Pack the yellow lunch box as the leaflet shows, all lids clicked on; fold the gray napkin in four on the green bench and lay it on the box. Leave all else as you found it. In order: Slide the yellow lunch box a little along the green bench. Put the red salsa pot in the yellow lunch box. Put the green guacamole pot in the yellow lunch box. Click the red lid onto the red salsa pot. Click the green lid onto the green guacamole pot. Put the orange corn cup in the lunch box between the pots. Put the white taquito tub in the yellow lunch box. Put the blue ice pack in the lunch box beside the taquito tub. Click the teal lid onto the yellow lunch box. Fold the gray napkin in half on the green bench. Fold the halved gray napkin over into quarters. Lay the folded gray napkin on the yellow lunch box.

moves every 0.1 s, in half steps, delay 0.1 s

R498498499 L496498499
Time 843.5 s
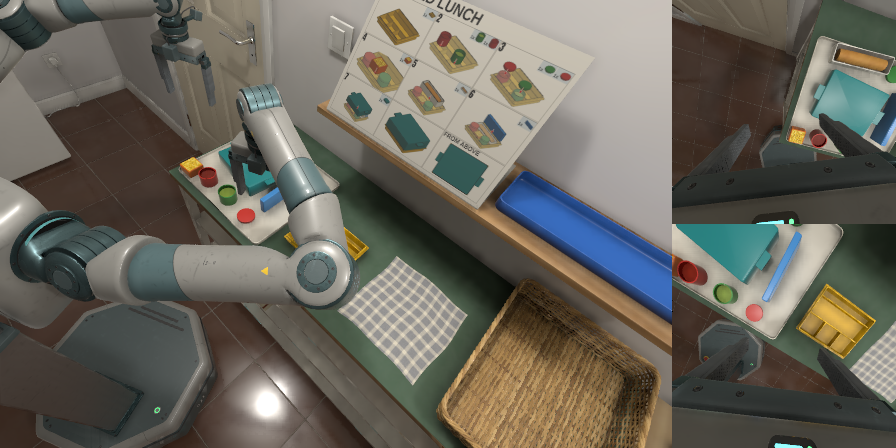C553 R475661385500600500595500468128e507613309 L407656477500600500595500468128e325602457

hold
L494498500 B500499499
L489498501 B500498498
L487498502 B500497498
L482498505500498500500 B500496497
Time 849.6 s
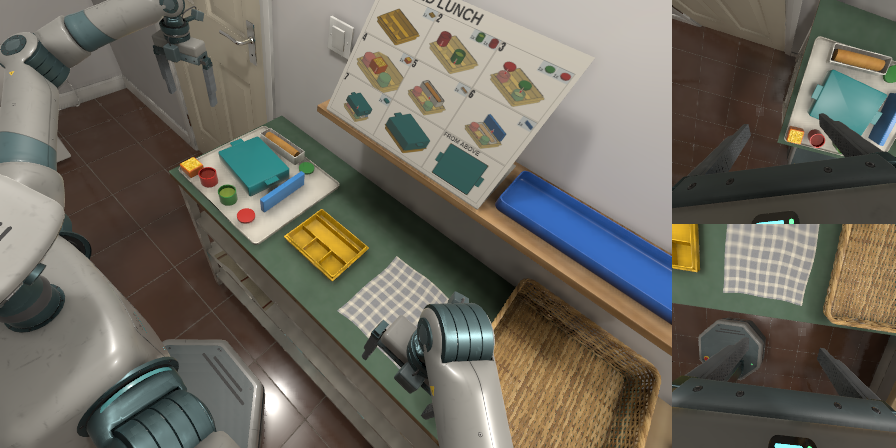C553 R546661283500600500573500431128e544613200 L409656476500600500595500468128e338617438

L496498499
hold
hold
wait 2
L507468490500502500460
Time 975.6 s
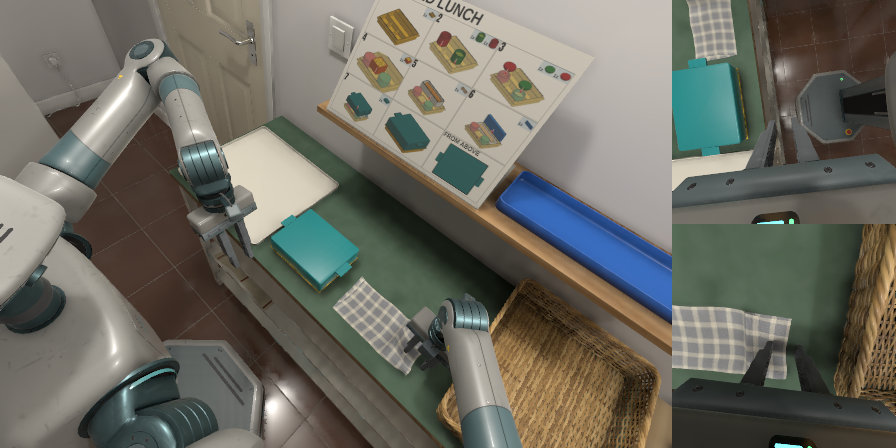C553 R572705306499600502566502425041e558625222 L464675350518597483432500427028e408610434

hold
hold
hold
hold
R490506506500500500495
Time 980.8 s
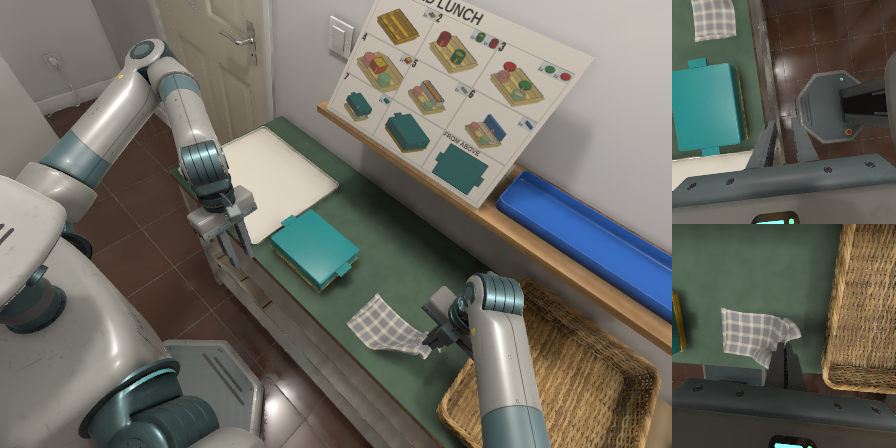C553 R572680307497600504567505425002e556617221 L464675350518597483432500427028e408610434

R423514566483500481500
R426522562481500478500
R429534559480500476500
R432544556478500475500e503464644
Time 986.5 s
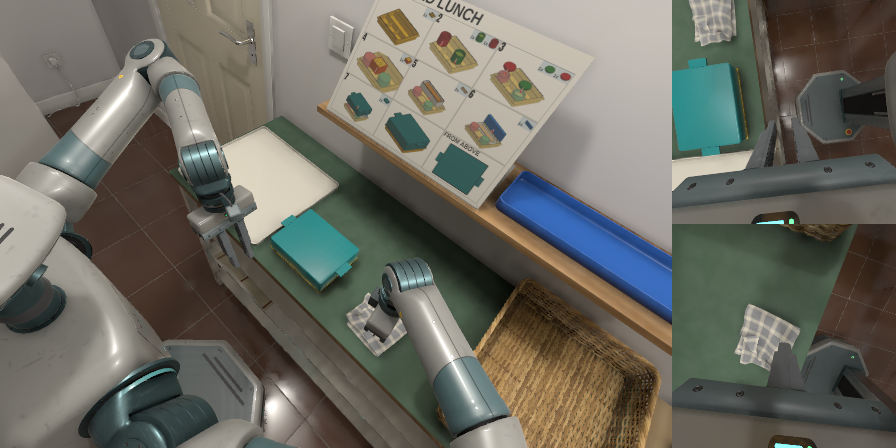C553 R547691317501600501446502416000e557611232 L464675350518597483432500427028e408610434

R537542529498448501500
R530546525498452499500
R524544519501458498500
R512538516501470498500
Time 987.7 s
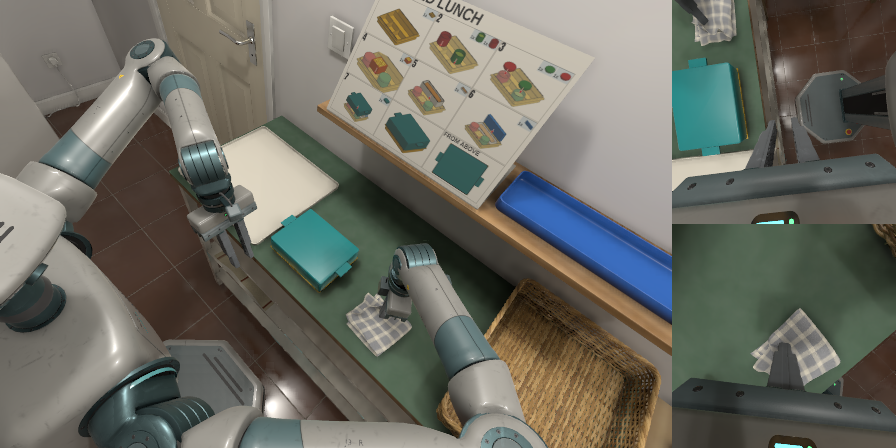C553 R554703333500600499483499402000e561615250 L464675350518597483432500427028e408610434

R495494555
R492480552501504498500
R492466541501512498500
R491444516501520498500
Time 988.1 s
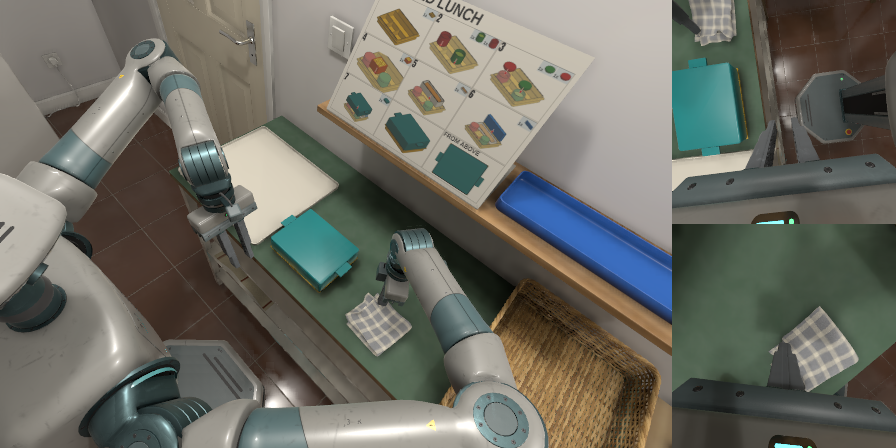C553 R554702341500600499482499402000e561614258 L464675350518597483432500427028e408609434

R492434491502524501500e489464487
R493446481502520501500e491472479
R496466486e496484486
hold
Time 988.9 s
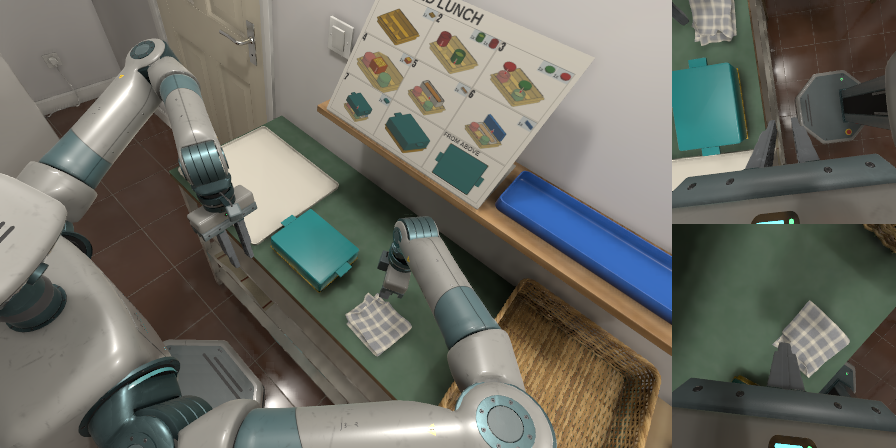C553 R553693341500600500469500405000e559608257 L464675350518597483432500427028e408610434

R487488480501512498540
R477480462501526498538
R469476450502536499500
R464476442502542499500
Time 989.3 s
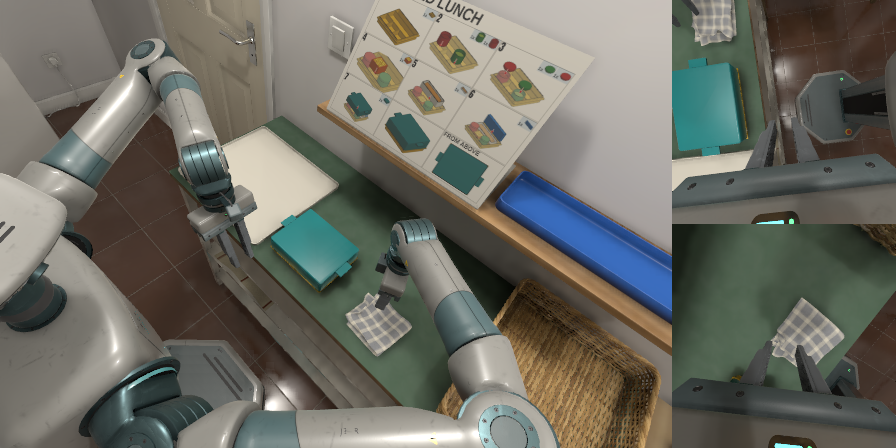C553 R551691337501600500462501408043e559608255 L464675350518597483432500427028e408610434

R463484440502542499500
R462490437502544499500e492494446
R462496437502544499500e492498448
R461498439502544499500e492498448
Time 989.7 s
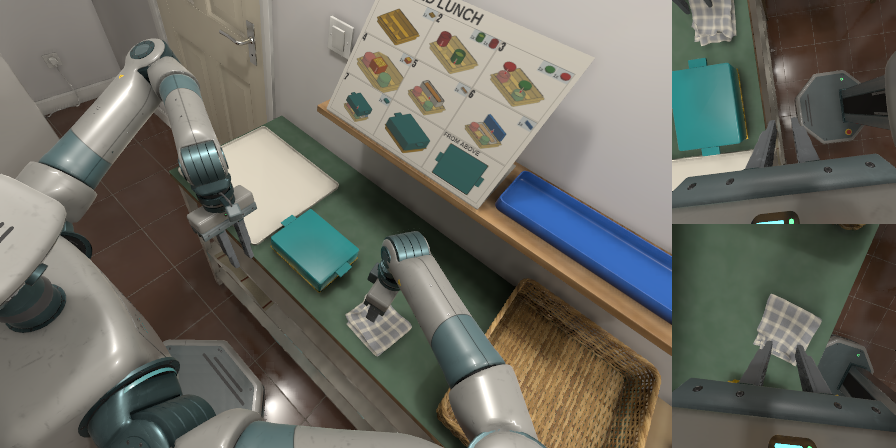C553 R545689328502600502441503419043e558606245 L464675350518597483432500427028e408610434

R463502440502542499500
R466506443502540499500
R474504459500528500500
R484502477500516500500
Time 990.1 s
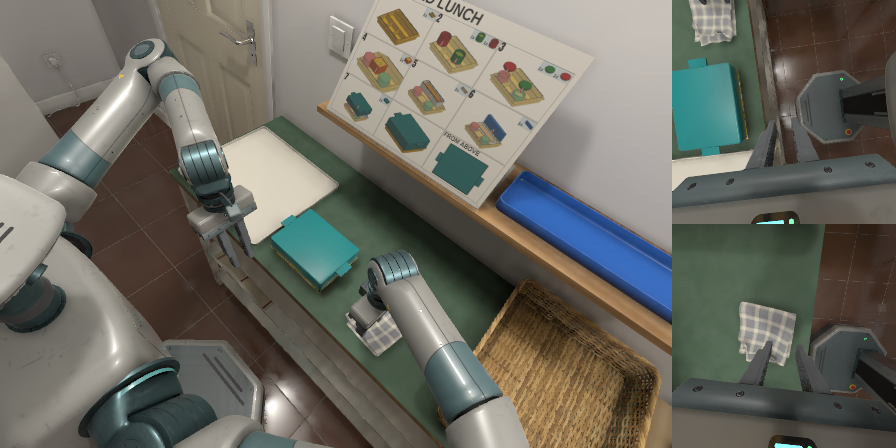C553 R540690318504600503424505435043e557607236 L464675350518597483432500427028e408610434

hold
hold
hold
hold
R502522507500496500500
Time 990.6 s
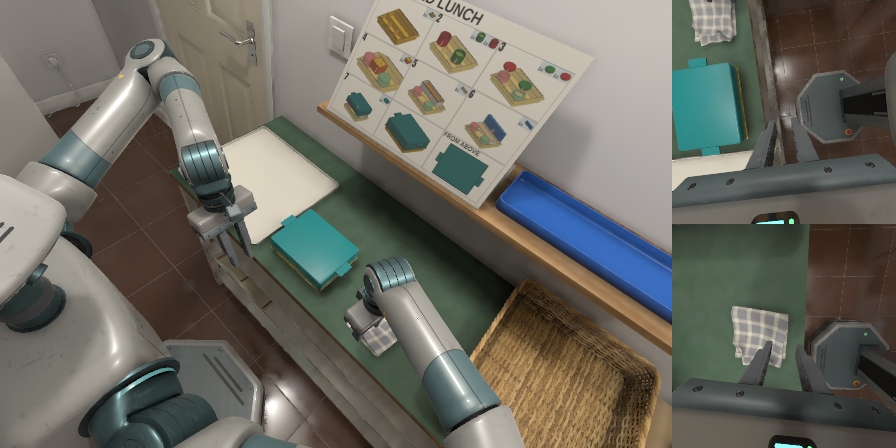C553 R539690316504600502421504438043e557607234 L464675350518597483432500427028e408610434

R508546517499490502500
R508566517499490502500
R505568512500492500500e511524526
R501556504
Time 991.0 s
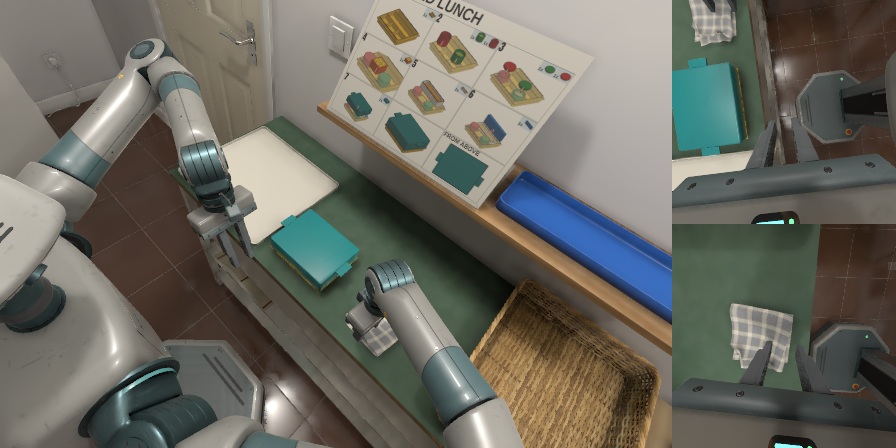C553 R540697318503600502424503435043e558610236 L464675350518597483432500427028e408610434

R498542501
R496528499500498500500
R496520499e507520506
Re505518504
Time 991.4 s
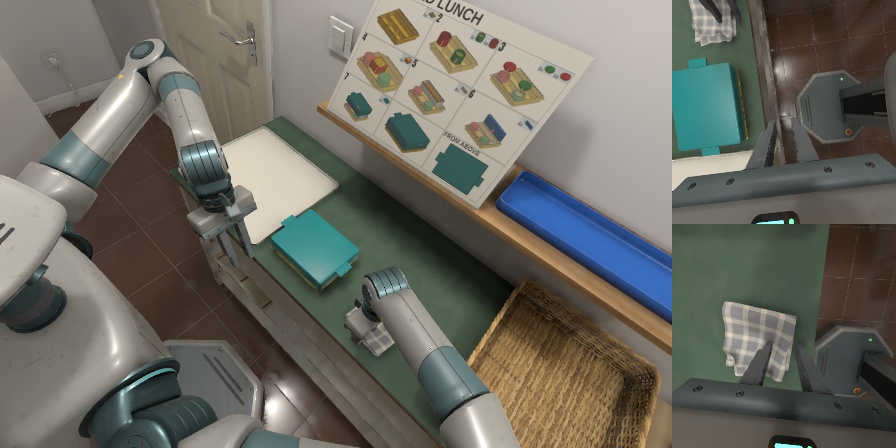C553 R540704319503600502425504434043e559613238 L464675350518597483432500427028e408610434

hold
hold
hold
hold
R499504502500500500495
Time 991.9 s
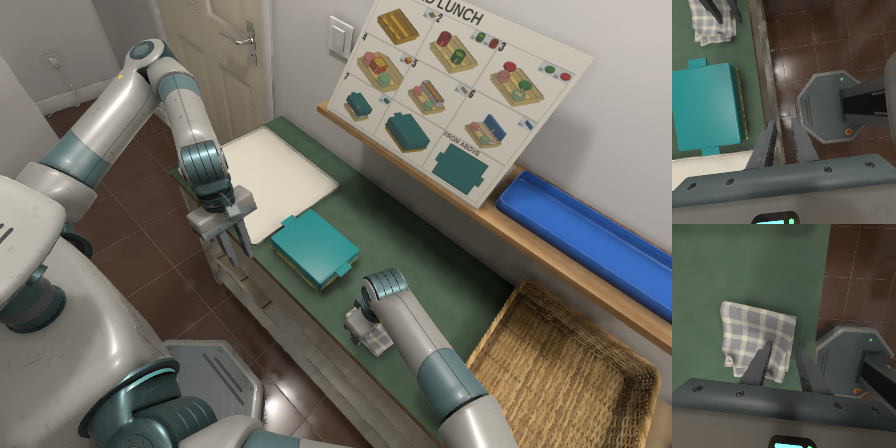C553 R540705319503600503425504434043e560615238 L464675350518597483432500427028e408610434

R501506502
R501506502500500500495
R503506503501500498500
R503506503501500498495
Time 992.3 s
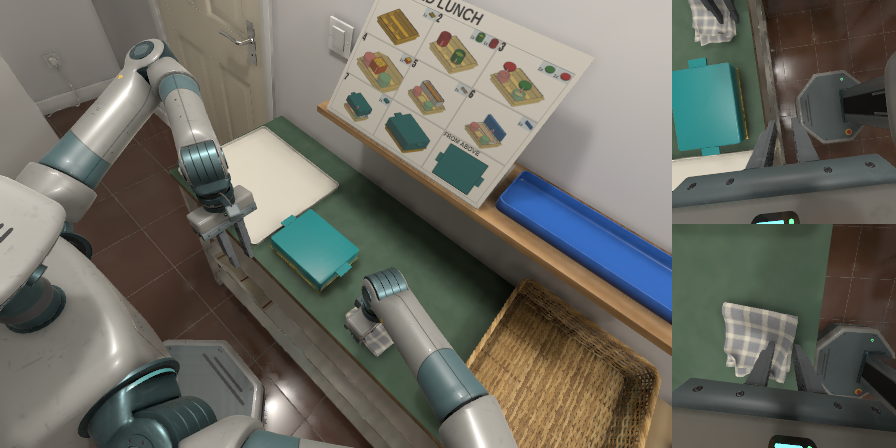C553 R541705319503600503425505434033e560615238 L464675350518597483432500427028e408610434

R505506505
R505506505500500500495
R507506506501500498500
R505506505501500498495
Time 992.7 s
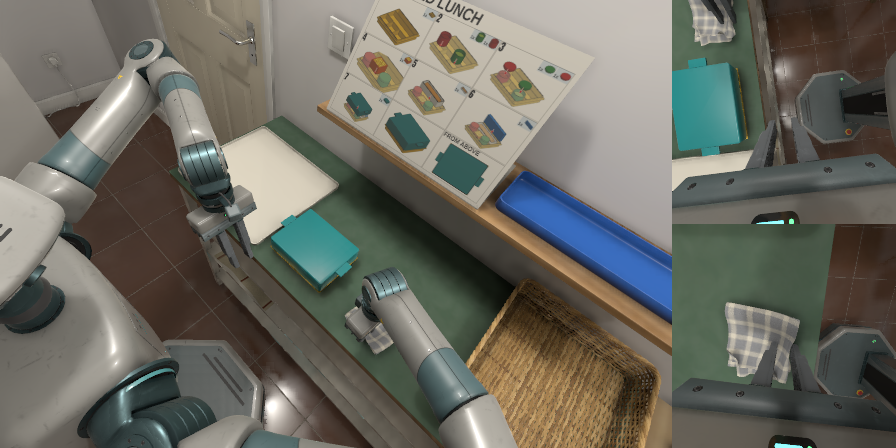C553 R541705320504600504425506434024e560615238 L464675350518597483432500427028e408610434

R505504505
R505502505503502497495
R507500506
R507498506503500497495
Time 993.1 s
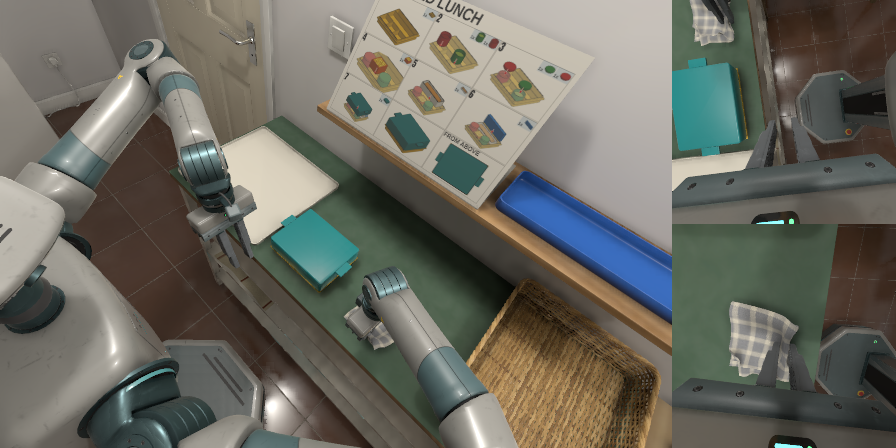C553 R542705320505600504425506434017e560615239 L464675350518597483432500427028e408610434

R507496506503500497500
R507494506503500497496
R505494505
R505494505501500498497
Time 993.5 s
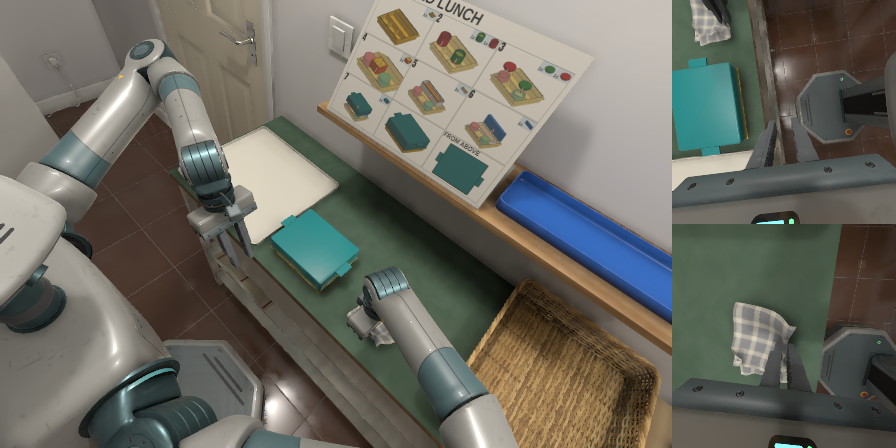C553 R543704321506600506425508434010e560615238 L464675350518597483432500427028e408610434

hold
R501496502500500500497
hold
hold
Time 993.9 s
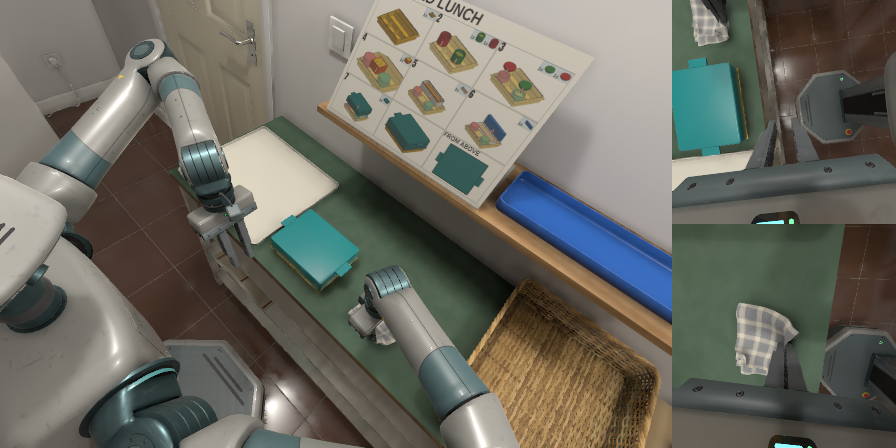C553 R544704322507600506425509434002e560615239 L464675350518597483432500427028e408610434

hold
hold
R498492501501500498500
R499482502501500496500
R501468504507500491500
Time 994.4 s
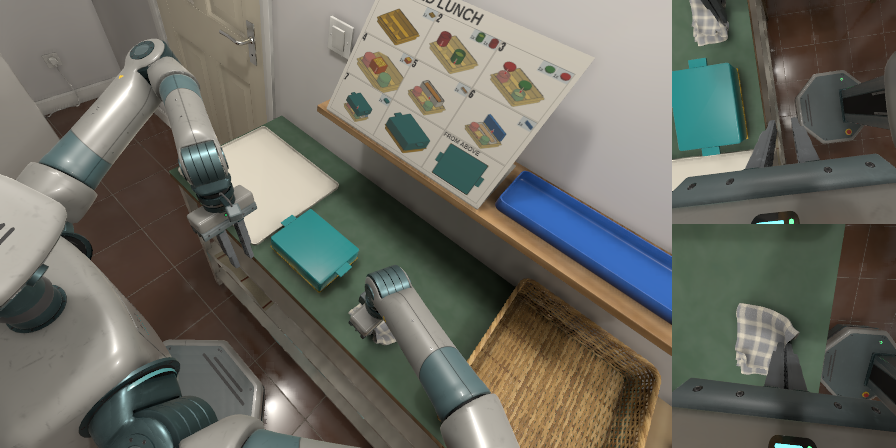C553 R544704322507600506425509434002e560615238 L464675350518597483432500427028e408610434

R503454505512500487500
R505444505516500482500
R505442505518500480500e489482472
R503456505513500485500
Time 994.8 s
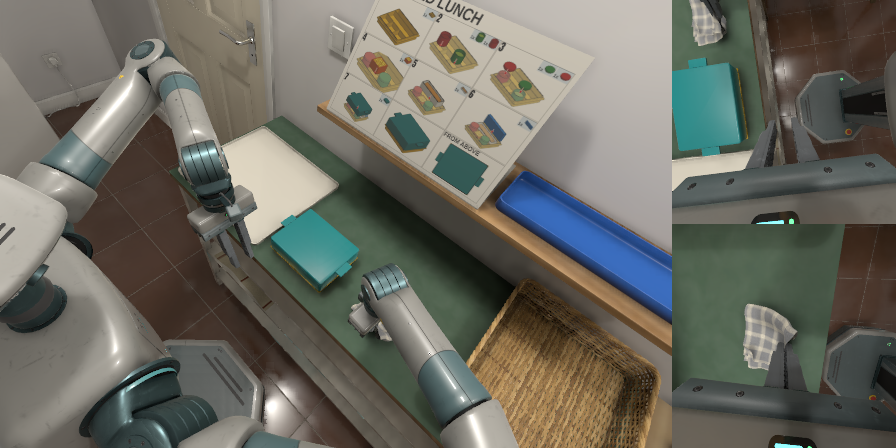C553 R545698323513599511426517435002e559613235 L464675350518597483432500427028e408610434

hold
R499488502
R499494502502500499500
hold
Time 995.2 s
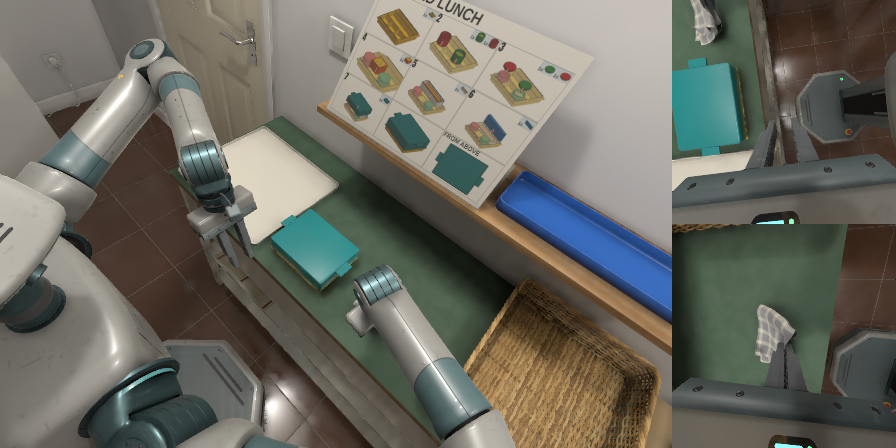C553 R545693323519597516427525436002e558611233 L464675350518597483432500427028e408610434

hold
R506462510507496491500
R515426519513490485500
R523394529521482479500
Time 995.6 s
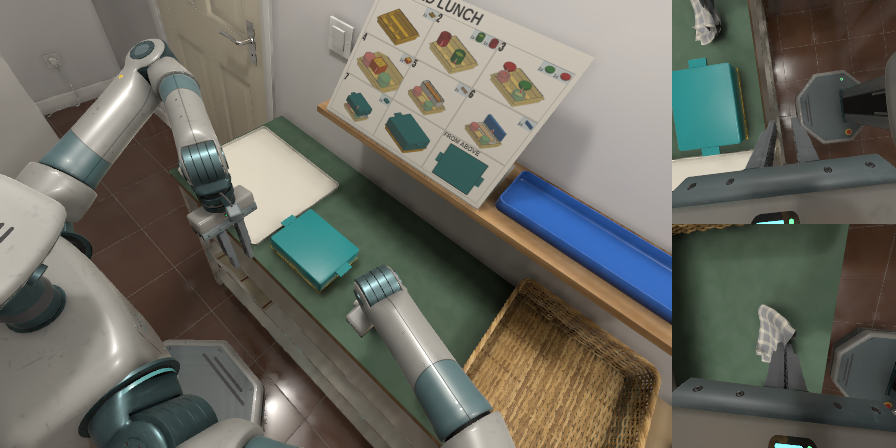C553 R546692324520596518428526436002e557611232 L464675350518597483432500427028e408610434

R522384531524476476500e483480458
R514398533522468481500e484486460
R501416534516460486500e489494466
R487434538513454491500e491496479
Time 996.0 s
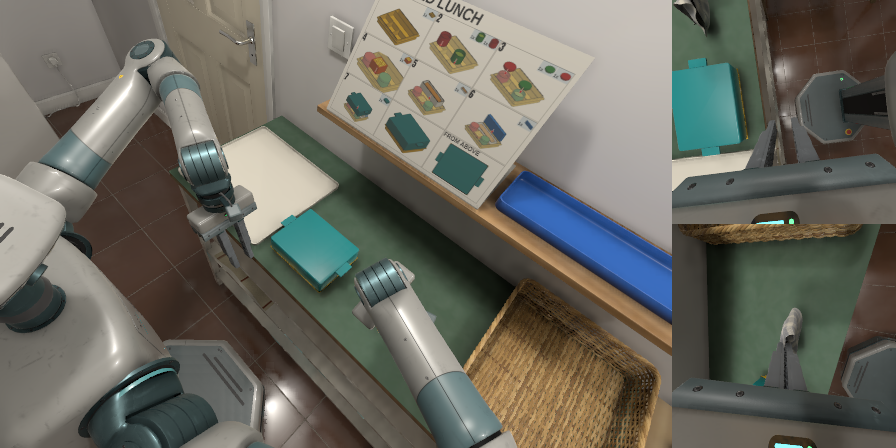C553 R549675328527591531440542432002e555608226 L464675350518597483432500427028e408610434

R477444543510450494500
R467450551509448496500
R458456553509448496500
R451464555509448496500
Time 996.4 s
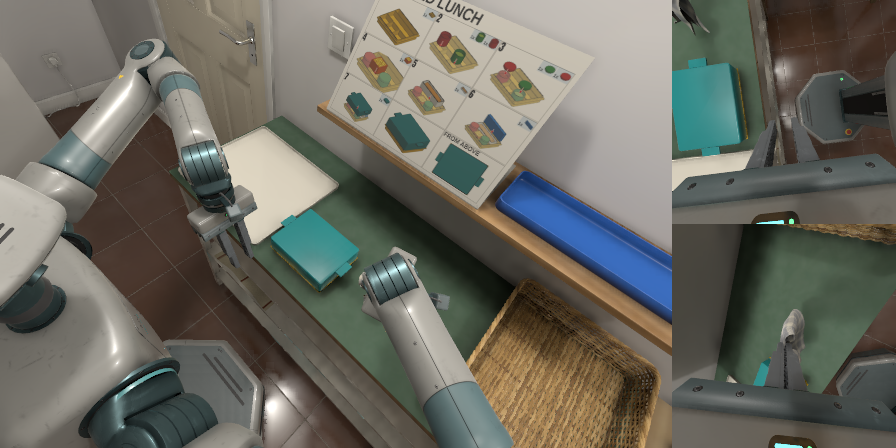C553 R547666335521588543461548422002e554607224 L464675350518597483432500427028e408610434

R449472554509448496500
R442480556509448498500
R437486559506448500500e509494540
R430490563506448500500e510488553
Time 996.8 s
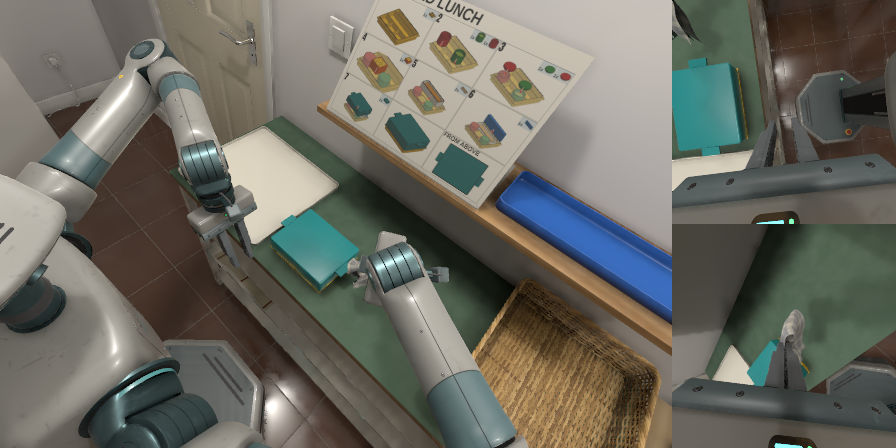C553 R540661344509585551485552416002e555607227 L464675350518597483432500427028e408610434

R425490566506448500500
R420492571506448502500
R419492573506448502500
R417494574504448501500e512498591
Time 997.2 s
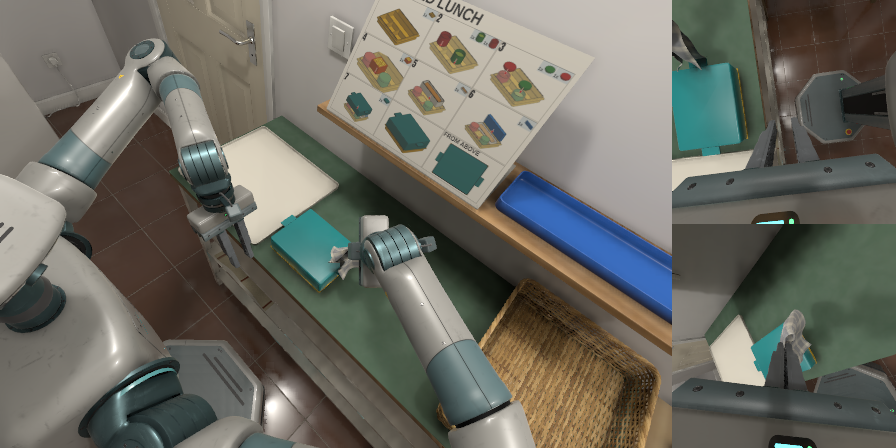C553 R529660354494584554509554417002e556605236 L464675350518597483432500427028e408610434

R417494572504448501500e509498594
R414496575504450501500e506500602
R411498579504452501500e504504609
R405500585504454501500e499504622
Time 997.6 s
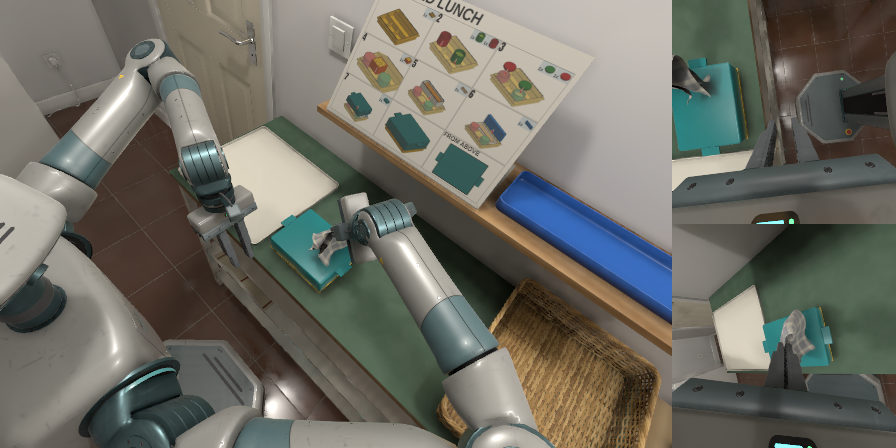C553 R516659366478583551532556423002e558604251 L464675350518597483432500427028e408610434

R400502590504456501500e492506631
R400504590503456503500e489516634
R411510579503456503500e488526623
R453522541507464506500e502544565
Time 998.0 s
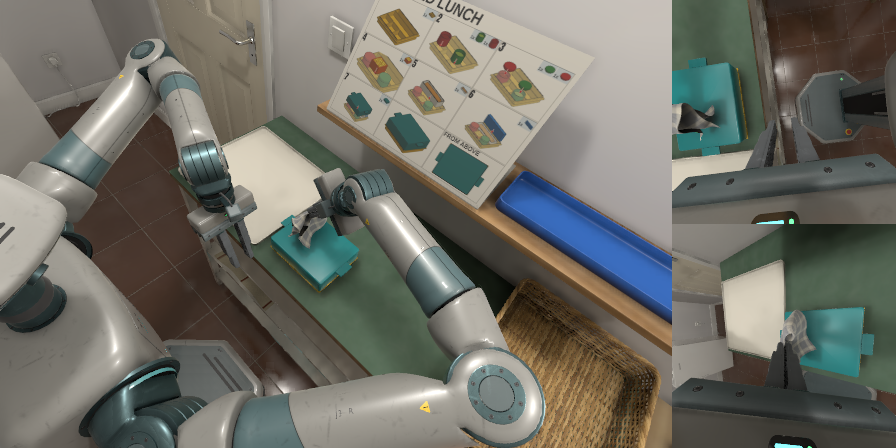C553 R503660378467582546547557433002e557604271 L464675350518597483432500427028e408610434

R502540494509476507500
R544552454513486512500
R567562432515494515500
R573574427516498517500
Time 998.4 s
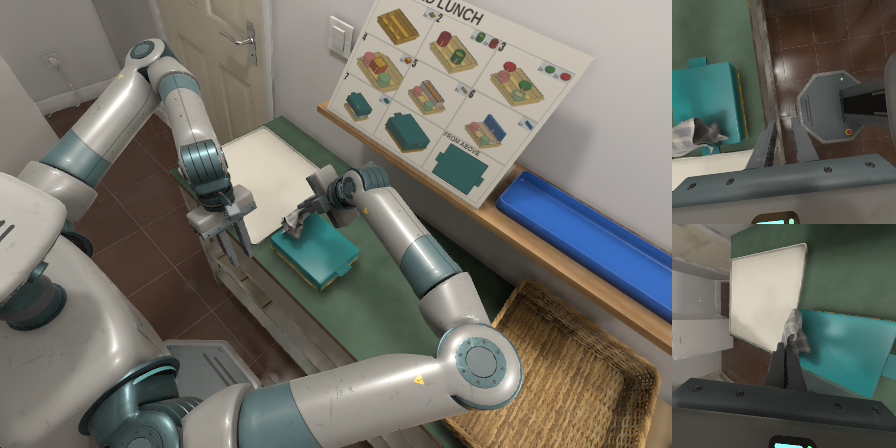C553 R498665383456579542557561445002e559612275 L464675350518597483432500427028e408610434

R569584432516500517500
R558582444515500515500e517596405
R547570453513500514500e508576421
R535546464511500512500
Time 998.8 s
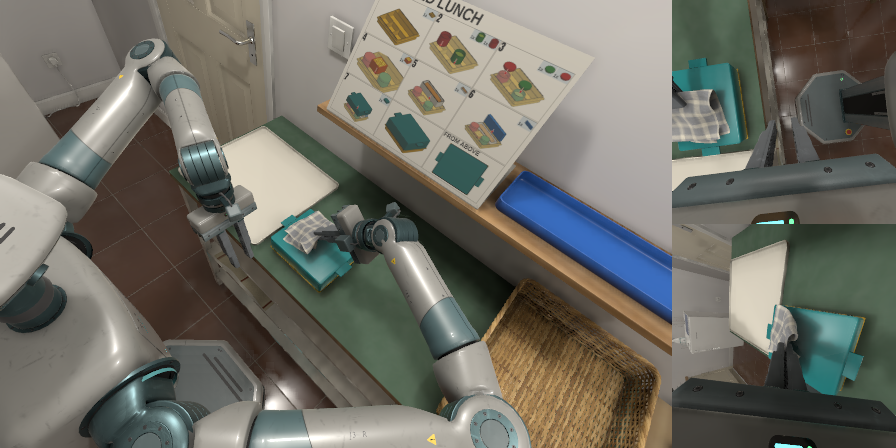C553 R509677372448570548551571452002e564630257 L464675350518597483432500427028e408610434

R527524472508500509500
R515508483
R507500491
hold
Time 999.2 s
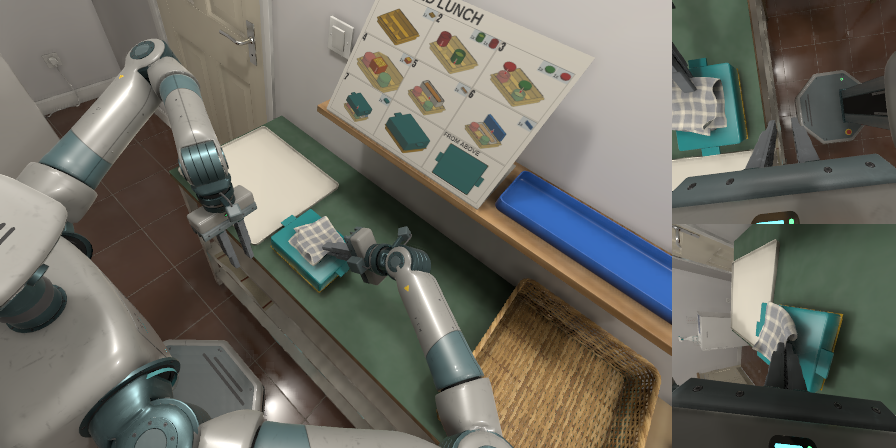C553 R514683367444565552547576456002e564637248 L464675350518597483432500427028e408610434

hold
hold
R498496499500500500518
R501494496
R519488478
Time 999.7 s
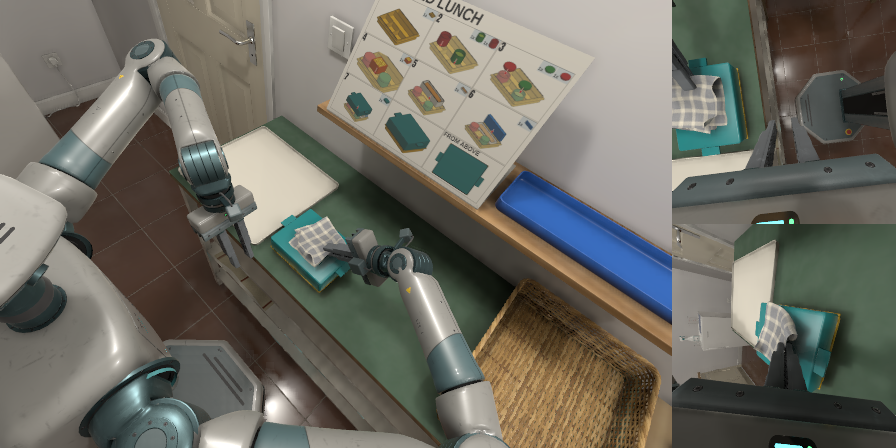C553 R515683367444565552547576456007e564637248 L464675350518597483432500427028e408610434

R539482459499500498500
R548470447493500490500
R545458444483500481500
R535444443475500472500
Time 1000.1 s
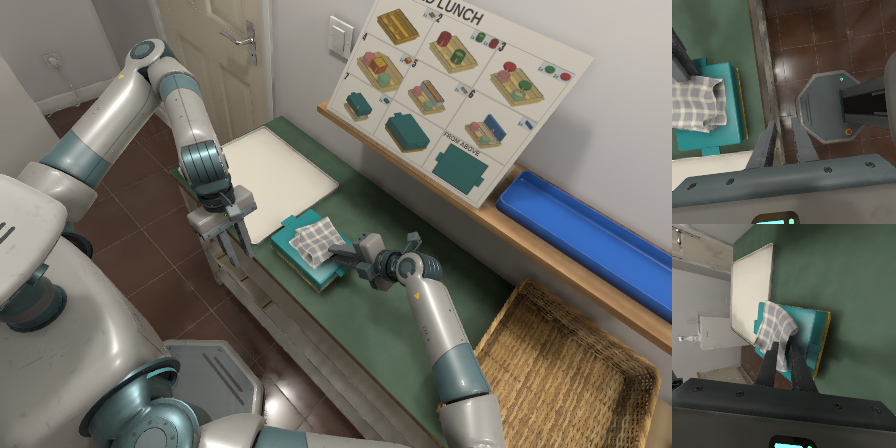C553 R520681362445566551548575455020e564636242 L464675350518597483432500427028e408610434

R529436442469500468500e492420506
R528432439466500465500e490412507
R528428437466500465500
R526430437468500466500
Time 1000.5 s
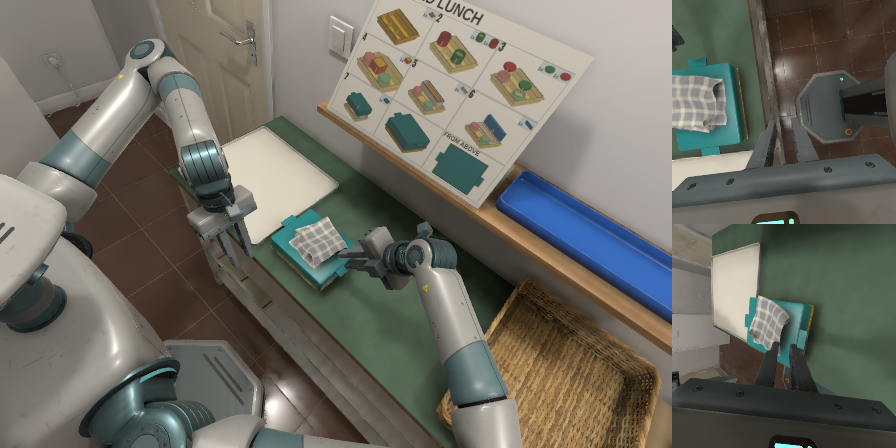C553 R525672353456580541558560445020e562625241 L464675350518597483432500427028e408610434

R523432442471500469500
R514452458
R507472477489500488500
hold
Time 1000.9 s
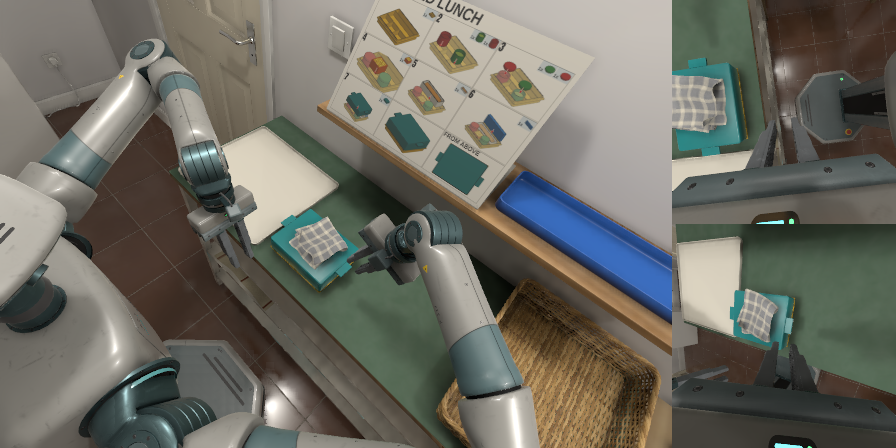C553 R529662344471592528567540437020e560614242 L464675350518597483432500427028e408610434

hold
hold
hold
hold
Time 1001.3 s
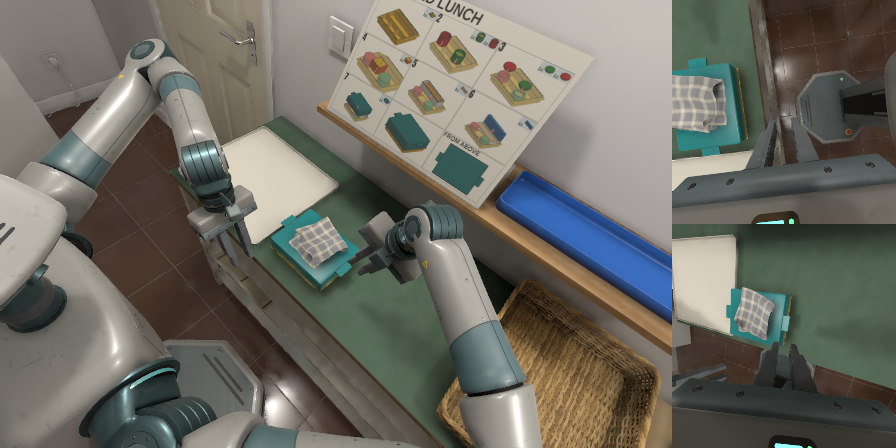C553 R530661343472593526567538436020e560613243 L464675350518597483432500427028e408610434

R483500524496490493538
R467502549492480485500
R453508572488470478500e493458629
R448514581486466475500e484454643
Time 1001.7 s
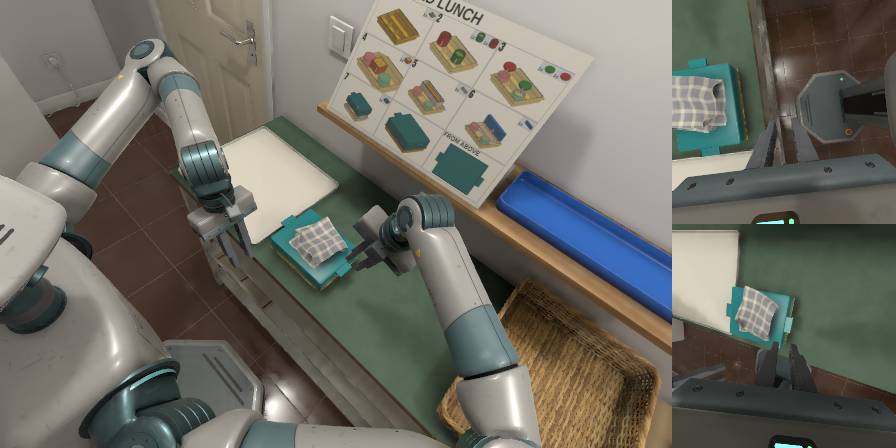C553 R527661347475594522573533440020e560611248 L464675350518597483432500427028e408610434

R447520583487464473500e477458645
R446526580486464475500e471468646
R448538579488466476500e468480643
R450550575488468478500e465494638
